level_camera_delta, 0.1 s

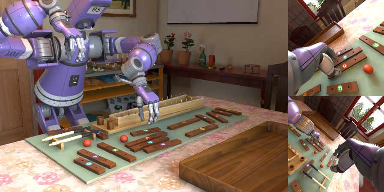R -259 112 1088, 0 100 0, 80 0 -60, 36, tips 15 21 124, 24 72 125, 6 72 125, -10 40 67. L 12 355 1101, 0 100 0, -68 0 73, 31, tips 15 -23 124, 24 -70 125, 7 -70 125, -10 -40 66. Base. Camera 448, 0 23 97, 100 0 0

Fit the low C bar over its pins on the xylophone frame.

R500500500500500500501t500500500i500501500m500500500r500500500 L504506490499500500501t500500500i500500500m500500500r500500500 B500500500
